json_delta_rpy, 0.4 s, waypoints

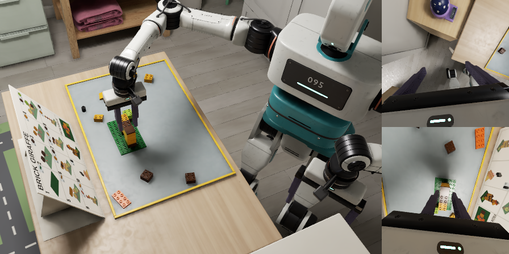R 452 -478 116, 0 0 -100, 87 -49 0, 42. L 475 180 285, 0 0 -100, 0 -100 0, 128. Base. Camera 1082 162 1193, -54 -33 -77, -58 81 6

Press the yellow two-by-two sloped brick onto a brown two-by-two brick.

{"right": {"position": {"x": -12.3, "y": -129.6, "z": -6.7}, "rotation": {"roll": -0.5, "pitch": 0.2, "yaw": -21.7}}, "left": {"position": {"x": -0.1, "y": -0.1, "z": -0.2}}}
